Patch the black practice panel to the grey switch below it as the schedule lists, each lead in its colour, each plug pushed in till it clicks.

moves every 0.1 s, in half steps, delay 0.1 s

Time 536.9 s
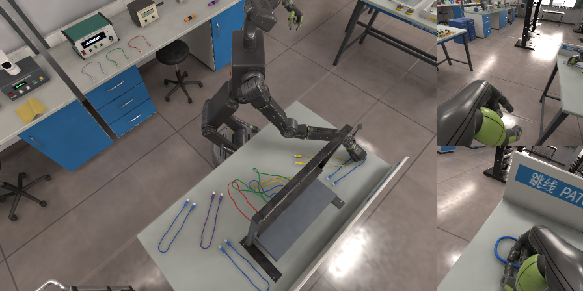C560 R685831415526594522566500425000t518535606i520551608m506544567r490540559l479540554e581787437 L609759615486577437402500521014t515474624i515433625m506456574r490460566l479461560e537772635

Rm500500497l500501498
R498496500r500501498l500501498
R500492500m500501498
R502484500t499507497i497495497r499501499l500501499
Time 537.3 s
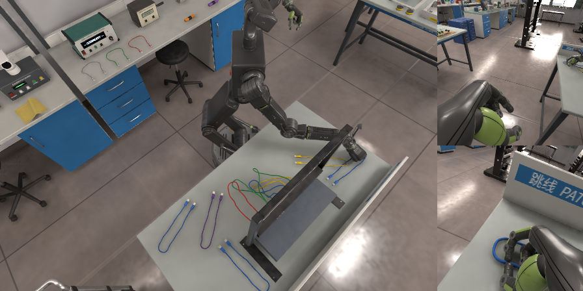C560 R685831415525594522566500425000t519535606i524549608m506544564r490541557l478541552e581787437 L609759615486577437402500521014t515474624i515433625m506456574r490460566l479461560e537772635

R504478501t499505498i496496497m500501499
R502476502t499503499i496497498m500500501r499501500
R502478502m500500502r500501501l500499501
R502482500m500500503r500500502l501499502
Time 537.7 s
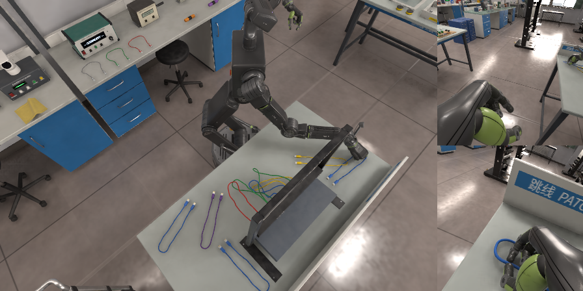C560 R686827416526594522566500425000t518535607i519550608m506544564r490542557l478542551e581786437 L609759615486577437402500521014t515474624i515433625m506456574r490460566l479461560e537772635

R500488500
R498492500m500500502
R498496498r500500501l500500501
hold
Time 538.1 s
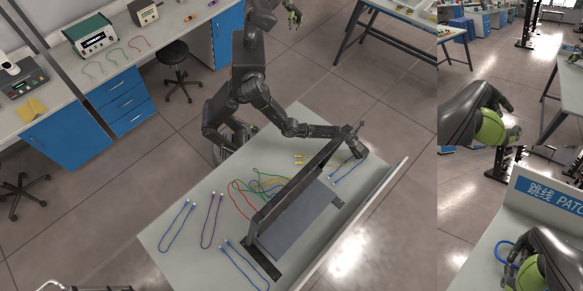C560 R686825416526594522566500425000t518535607i519550608m506544566r490542559l479541553e581786437 L609759615486577437402500521014t515474624i515433625m506456574r490460566l479461560e537772635

hold
hold
R500490502
R503480505502500498500
R507464509503500496500
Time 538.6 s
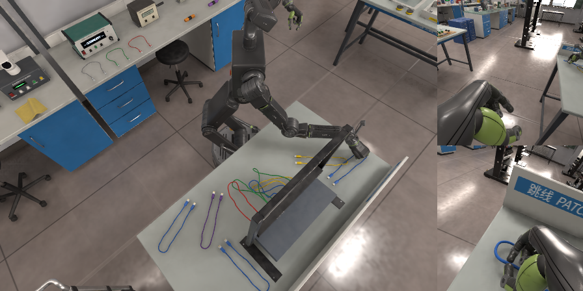C560 R687823417526594523566500425000t518535607i519550608m507544566r490542559l478541554e582786437 L609759615486577437402500521014t515474624i515433625m506456574r490460566l479461560e537772635

R510450514503500496500
R511442518505500497500
R513438518505500495500
R512438516505500495500
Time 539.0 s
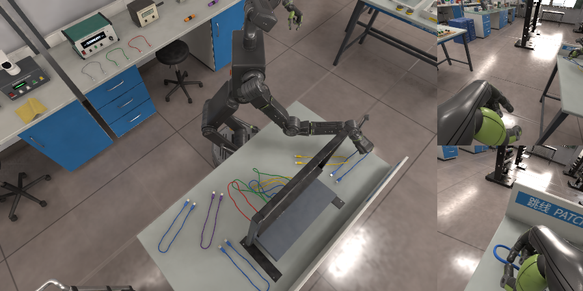C560 R690812421529592525566500425000t518535607i519550608m507544566r490542559l478541554e584784438 L609759615486577437402500521014t515474624i515433625m506456574r490460566l479461560e537772635

R510438514505500495500
R507434509505500495500
R503434507505500495500
R501434504505500495500e511484494
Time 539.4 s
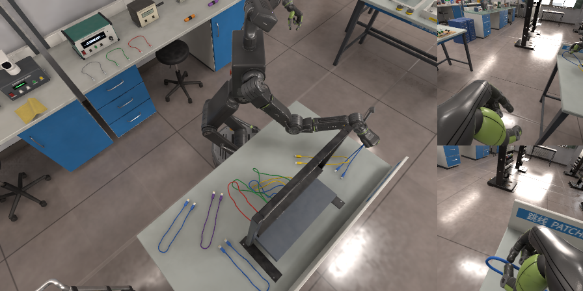C560 R692798423533590528566500425000t518535607i519550608m507544566r490542559l478541554e587781439 L609759615486577437402500521014t515474624i515433625m506456574r490460566l479461560e537772635

R501434504507500495500
R501434504507500495500
R499434504505500493500
R495434503505498493500
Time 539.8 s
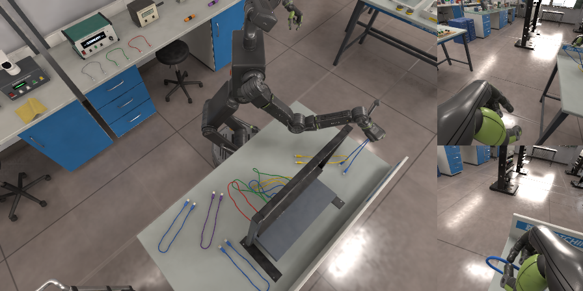C560 R692784425537587532566500425000t518535607i519550608m507544566r490542559l478541554e590777438 L609759615486577437402500521014t515474624i515433625m506456574r490460566l479461560e537772635

R492434501507498495500
R486434498507498495500
R484436498505498495500
R482438497505496495500
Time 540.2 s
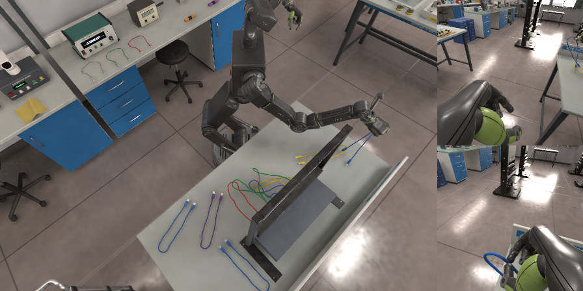C560 R690770425540584536567500425000t518535607i519550608m507544566r490542559l478541554e592774437 L609759615486577437402500521014t515474624i515433625m506456574r490460566l479461560e537772635

R484444498505496495500
R488456496
R492472497502498498500
R494486497
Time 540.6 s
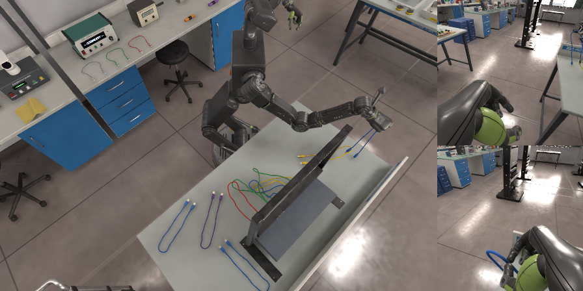C560 R688761425542582539568500427000t518535607i519550608m507544566r490542559l478541554e593772436 L609759615486577437402500521014t515474624i515433625m506456574r490460566l479461560e537772635

hold
hold
hold
hold
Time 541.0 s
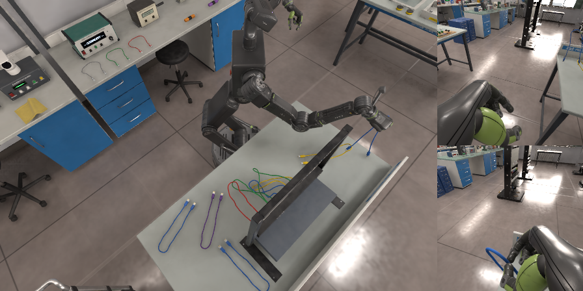C560 R688761425542582539569500427000t518535607i519550608m507544566r490542559l478541554e593772436 L609759615486577437402500521014t515474624i515433625m506456574r490460566l479461560e537772635

hold
hold
hold
hold
R492498499
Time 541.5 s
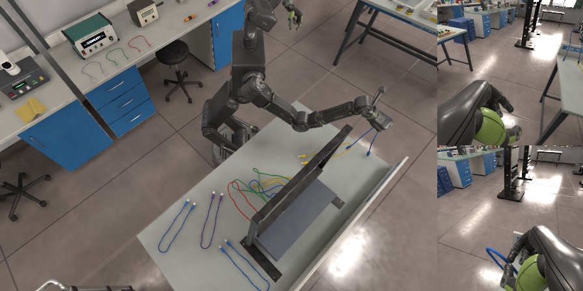C560 R688761425542582539568500427000t518535607i519550608m507544566r490542559l478541554e593772436 L609759615486577437402500521014t515474624i515433625m506456574r490460566l479461560e537772635

R484496500500496498500
R473494502500492498500
R463492503500488500500
R455490503500486500500
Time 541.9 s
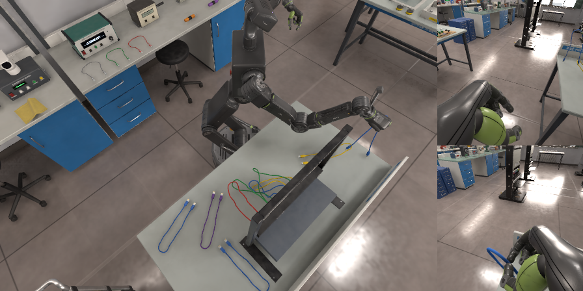C560 R684760426541582541571499430000t518535607i519550608m507544566r490542559l478541554e591774435 L609759615486577437402500521014t515474624i515433625m506456574r490460566l479461560e537772635

R451490505502486500500
R451490505502484502500t500504498
R453490505500484502500t500505498i501495497r500500499
R455490503500486500500i501494496m500500499l501500499
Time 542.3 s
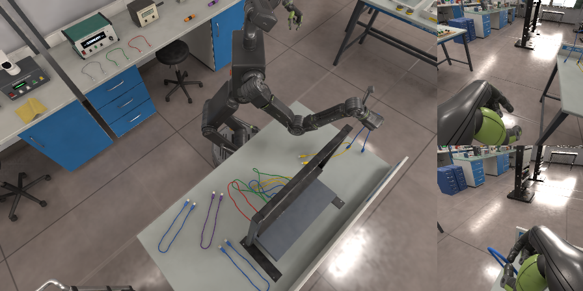C560 R674758428536582545579500438000t518535607i519550608m507544566r490542559l478541554e588777433 L609759615486577437402500521014t515474624i515433625m506456574r490460566l479461560e537772635

R459492504500486500500i501495497m500500498r500501498
R469494501502490500500t500504498
R480494499502494500500i501496497m499500500
Rm500500501r500499501
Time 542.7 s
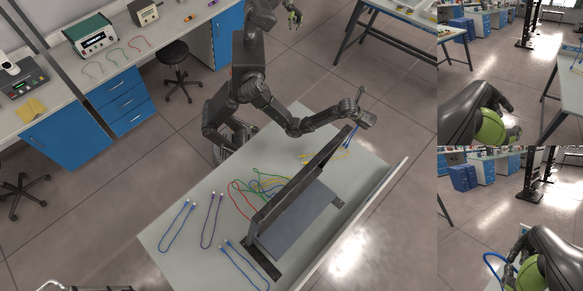C560 R666757429532582548583500445000t518535607i519550608m507544565r490543558l479541553e586779432 L609759615486577437402500521014t515474624i515433625m506456574r490460566l479461560e537772635

R496498499m500500502l500500501
hold
hold
hold
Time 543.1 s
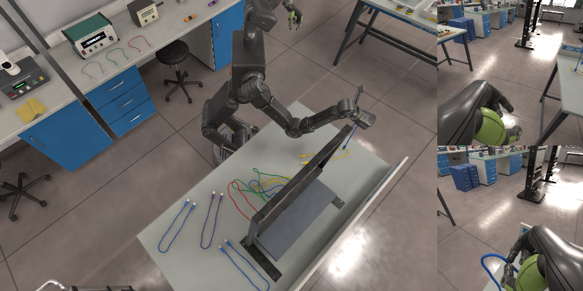C560 R666757429532582548584500445000t518535606i519551608m506544566r490541559l478541553e586779432 L609759615486577437402500521014t515474624i515433625m506456574r490460566l479461560e537772635

hold
hold
hold
hold
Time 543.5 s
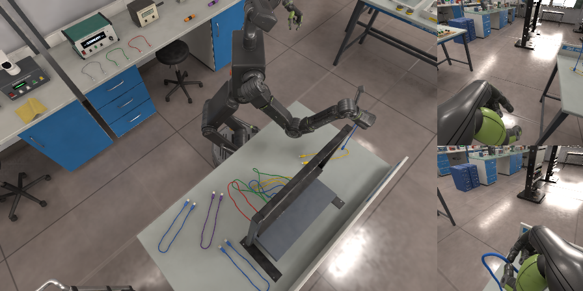C560 R666757429532582548584500445000t518535606i519551608m506544567r490541559l478541554e586779432 L609759615486577437402500521014t515474624i515433625m506456574r490460566l479461560e537772635

hold
hold
hold
hold
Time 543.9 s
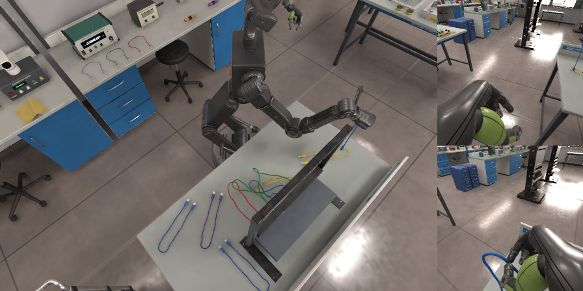C560 R666757429532582548584500445000t518535606i519551608m506544567r490541559l478541554e586779432 L609759615486577437402500521014t515474624i515433625m506456574r490460566l479461560e537772635

hold
hold
hold
hold
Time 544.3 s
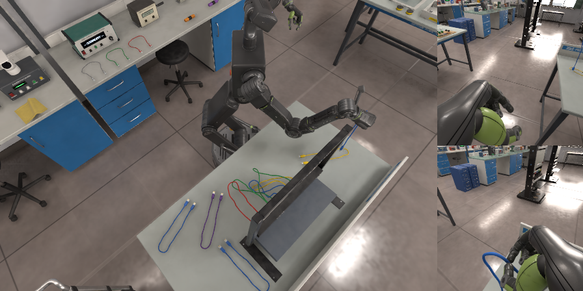C560 R666757429532582548584500445000t518535606i519551608m506544567r490541559l478541554e586779432 L609759615486577437402500521014t515474624i515433625m506456574r490460566l479461560e537772635

hold
hold
hold
hold
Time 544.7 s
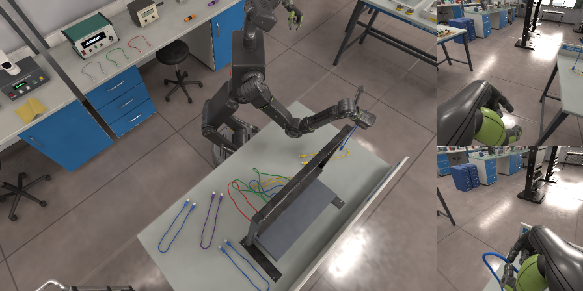C560 R666757429532582548584500445000t518535606i519551608m506544567r490541559l478541554e586779432 L609759615486577437402500521014t515474624i515433625m506456574r490460566l479461560e537772635

hold
hold
hold
B495506494
B487516483
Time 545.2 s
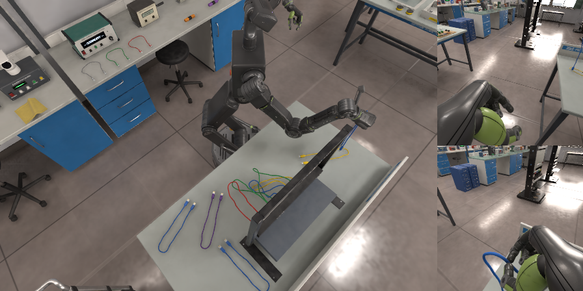C560 R665757429532582548583500445000t518535606i519551608m506544567r490541559l478541554e585779432 L609759615486577437402500522014t515474624i515433625m506456574r490460566l479461560e537772635

B478528471
B471538463
B467544457
B466546455
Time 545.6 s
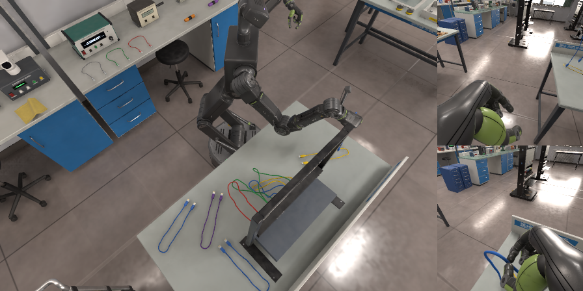C560 R644757430537582544577500436000t518535606i519551608m506544567r490541559l478541554e566779442 L608759621480577439405500532014t515474624i515433625m506456574r490460566l479461560e539772648

B469543458
B474535465
B482524475
B491512487
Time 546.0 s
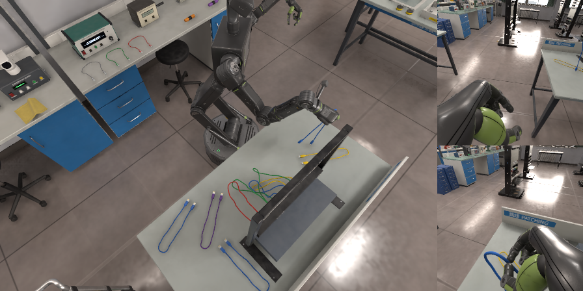C560 R624756435541582540570499429000t518535606i519551608m506544567r490541559l478541554e547779453 L608759629473576441409500542014t515474624i515433625m506456574r490460566l479461560e543772662

hold
hold
hold
hold
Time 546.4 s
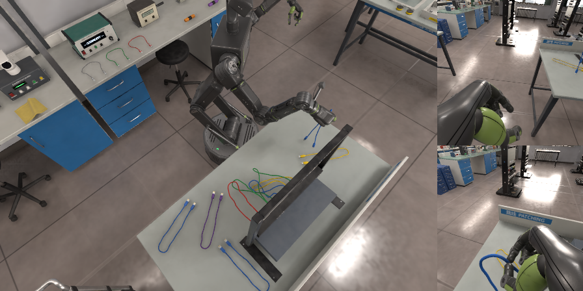C560 R624758432541582540569500428000t518535606i519551608m506544567r490541559l478541554e546779454 L609759626473577442410500543014t515474624i515433625m506456574r490460566l479461560e544772663

hold
hold
hold
hold
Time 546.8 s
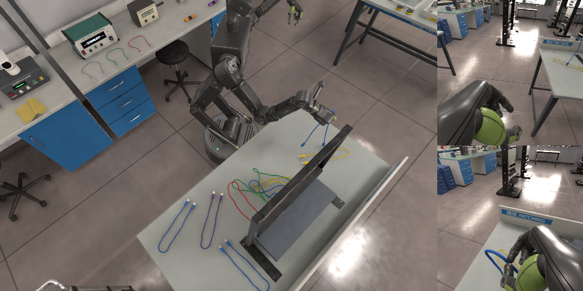C560 R623757434541582540570500428000t518535606i519551608m506544567r490541559l478541554e546779454 L609759628473577442409500542014t515474624i515433625m506456574r490460566l479461560e543772663

hold
hold
hold
R500496502500496500500
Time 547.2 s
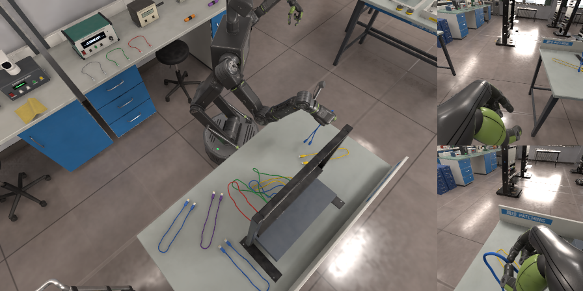C560 R624757434541582540570500428000t518535606i519551608m506544567r490541559l478541554e546779454 L609759628473577442409500542014t515474624i515433625m506456574r490460566l479461560e544772663

R505496505500488500500
R513496508500478500500
R518494513500470500500
R520494515500466498500
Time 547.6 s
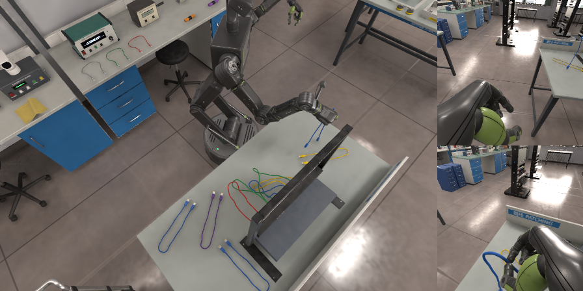C560 R626756436535582545579500439000t518535606i519551608m506544567r490541559l478541554e548776453 L609759628473577442409500542014t515474624i515433625m506456574r490460566l479461560e544772663

R522492515500464498500
R522492517502464500500
R522492517502464500500
R518498517500466500500
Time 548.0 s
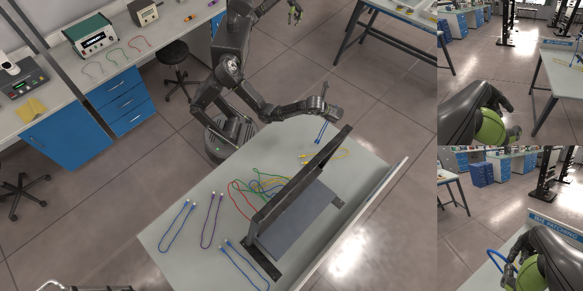C560 R631755440521582554593500463000t518535606i519551608m506544567r490541559l478541554e552769451 L609759628473577442409500542014t515474624i515433625m506456574r490460566l479461560e543772663

R510502516498470500500
R490516515498480500500
R472530512496490499500
R458540510496496499500
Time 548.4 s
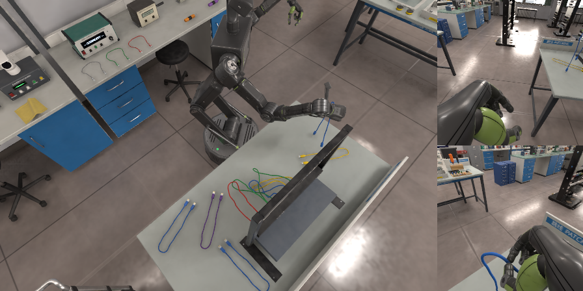C560 R630759444512583554598500478000t518535606i519551608m506544567r490541559l478541554e552770451 L609759628473577442409500542014t515474624i515433625m506456574r490460566l479461560e543772663

R450544509496498501500
R448548508494500501500
R448548508494500501500
R448550508494500501500e444546496
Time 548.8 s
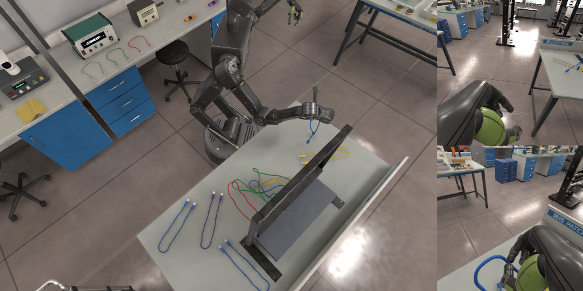C560 R620770446512586551598499479000t518535606i519551608m506544567r490541559l478541554e543781453 L609759628473577442409500542014t515474624i515433625m506456574r490460566l479461560e543772663

R448548506495500503500e439540491
R448548508495498503500e443538500
R448548508496498501500
R450548509496500501500
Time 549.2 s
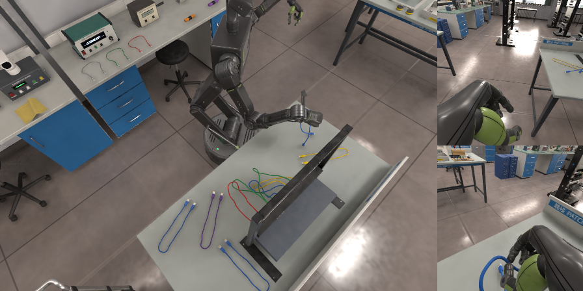C560 R609781448510588547598500479000t518535606i519551608m506544567r490541559l478541554e530790453 L609759628473577442409500542014t515474624i515433625m506456574r490460566l479461560e543772663

R450548509494500501500
R448548510
R448548508496500501500
R450548509496500501500
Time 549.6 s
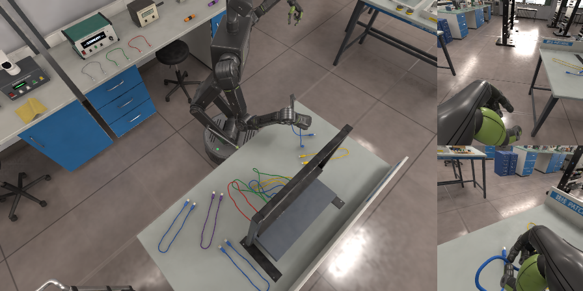C560 R598791450510589544598500479000t518535606i519551608m506544567r490541559l478541554e517798457 L609759628473577442409500542014t515474624i515433625m506456574r490460566l479461560e544772663

R448548508494500501500
R450548511494498501500
R452548509496498501500
R454546507496500501500
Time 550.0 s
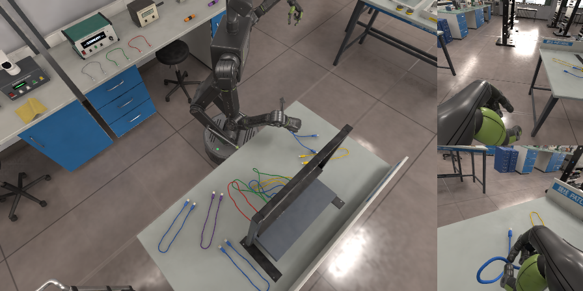C560 R588802452509591540598500479000t518535606i519551608m506544567r490541559l478541554e504803462 L609759628473577442409500542014t515474624i515433625m506456574r490460566l479461560e544772663

R454546507496500501500
R456546508496500501500e449512533
R458544508496500501500
R458544508
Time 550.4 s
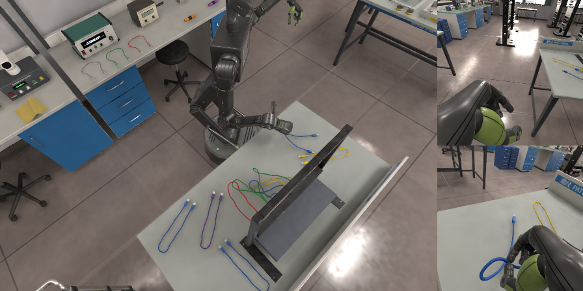C560 R579812454508593537598500479000t518535606i519551608m506544567r490541559l478541554e492805468 L609759628473577442409500542014t515474624i515433625m506456574r490460566l479461560e544772663

R459544506496500501500
R461544506
R463542506498500502500
R469538505498500502500
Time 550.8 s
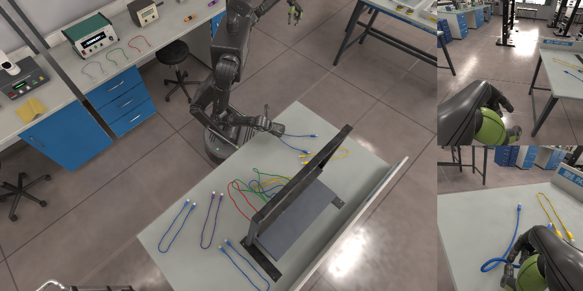C560 R570822456507594534598500479000t518535606i519551608m506544567r490541559l478541554e481806475 L609759628473577442409500542014t515474624i515433625m506456574r490460566l479461560e544772663

R473534504
R477530503e466494509
R480526501e462488494
R486520500e471490494
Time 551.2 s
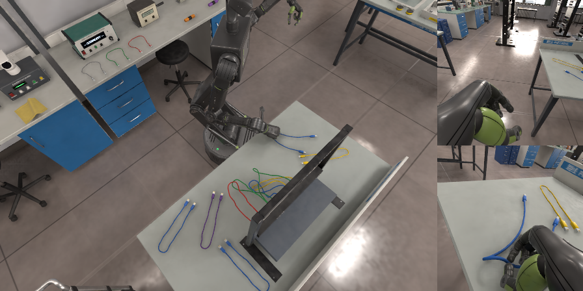C560 R565829457507594534598500479000t518535606i519551608m506544567r490541559l478541554e474804477 L609759628473577442409500542014t515474624i515433625m506456574r490460566l479461560e544772663

R492512501
R496506501
hold
hold
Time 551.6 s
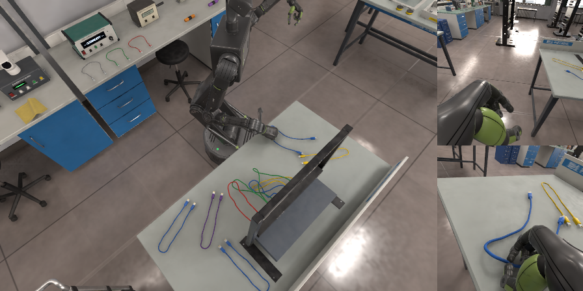C560 R564830457507594534598500479000t518535606i519551608m506544567r490541559l478541554e472803477 L609759628473577442409500542014t515474624i515433625m506456574r490460566l479461560e544772663

hold
hold
hold
R502500498
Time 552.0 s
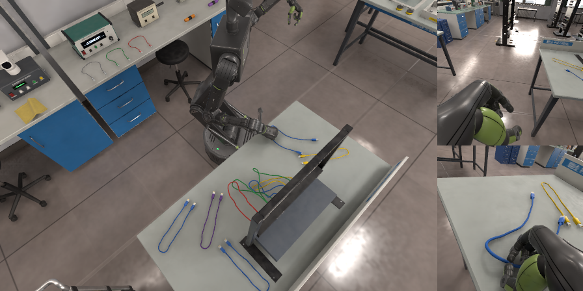C560 R564830457507594534598500479000t518535606i519551608m506544567r490541559l478541554e472803477 L609759628473577442409500542014t515474624i515433625m506456574r490460566l479461560e544772663

hold
hold
hold
hold
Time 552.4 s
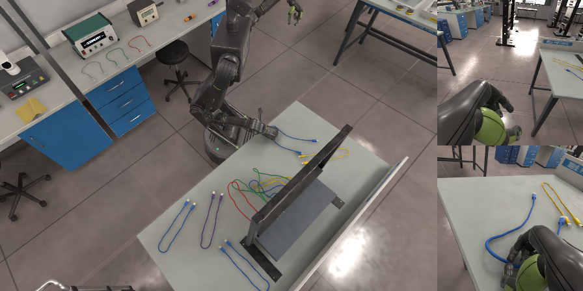C560 R565830457507594534598500479000t518535606i519551608m506544567r490541559l478541554e472803477 L609759628473577442409500542014t515474624i515433625m506456574r490460566l479461560e544772663

hold
hold
hold
R499500506500496500500
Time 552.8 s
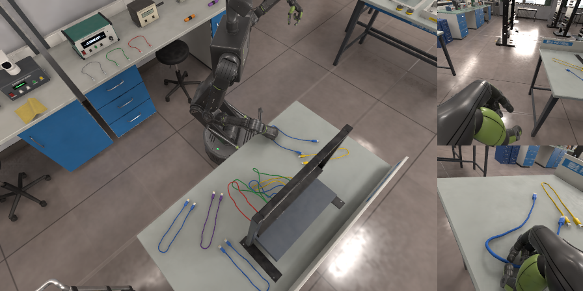C560 R565830457507594534598500479000t518535606i519551608m506544567r490541559l478541554e472803477 L609759628473577442409500542014t515474624i515433625m506456574r490460566l479461560e544772663

R499500518500492500500
R497500530500488500500
R497500536500486500500
R497500534500488500500
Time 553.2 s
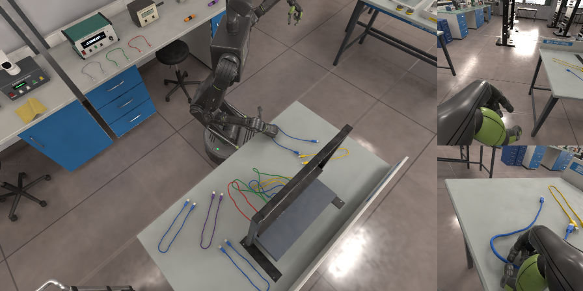C560 R564831463504594534599500487000t518535606i519551608m506544567r490541559l478541554e471803477 L609759628473577442409500542014t515474624i515433625m506456574r490460566l479461560e544772663

R498498524500492498500
R500500512502494498500
R500500502502498500500
hold
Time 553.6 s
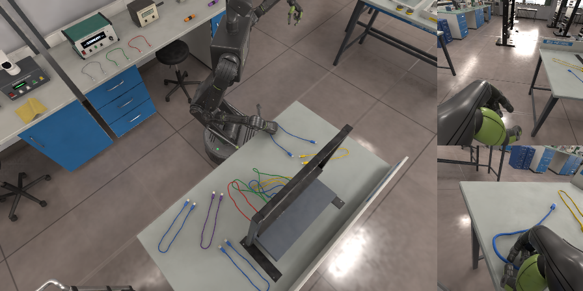C560 R564831467503594534600500491000t518535606i519551608m506544567r490541559l478541554e471803478 L609759628473577442409500542014t515474624i515433625m506456574r490460566l479461560e544772663

hold
hold
hold
Rt499502499i500499498m500500502r500500502l501500501
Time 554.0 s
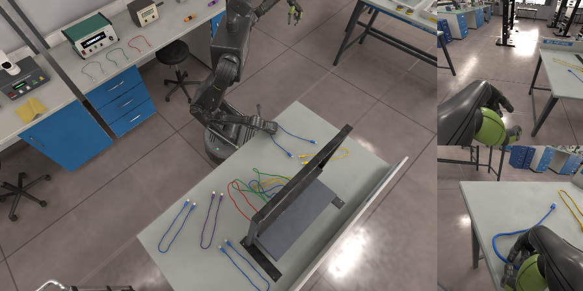C560 R564830467503594534600500491000t518535606i519551608m506544567r490541559l478541554e471803478 L609759628473577442409500542014t515474624i515433625m506456574r490460566l479461560e544772663

Rt499498500i499506500m500498504r500498503l501499504
Rt499495501i498513500m500500504r500497504l500499503
Rt500494502i499513500m500500502r500498504l500500503
Rt500496500i499509500m500500502r500500502l500500502
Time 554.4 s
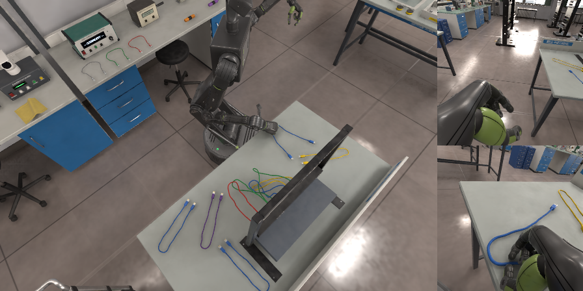C560 R564831467503594534600500491007t517531607i518562608m506544571r490539563l478540557e471803478 L609759628473577442409500542014t515474624i515433625m506456574r490460566l479461560e544772663

Rm500499503r500500502
Rm500500504r500501501l500500501
Rr500501501l500500501
Rr500501501
